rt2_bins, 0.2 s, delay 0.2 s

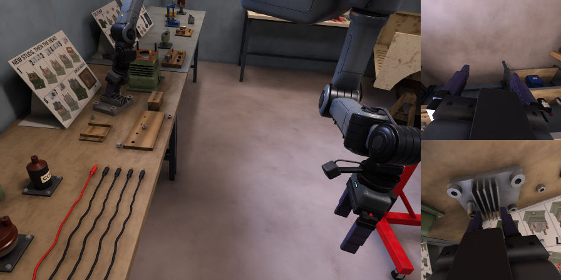R 280 -622 71, 15 -39 -91, 93 37 0, 43. L 361 441 193, 13 -4 -99, 87 48 9, 94. Base. Camera 880 488 673, -63 -54 -57, -69 72 8

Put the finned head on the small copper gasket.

0 128 128 121 128 128 129 254 128 128 128 128 128 128 0 128 128 128
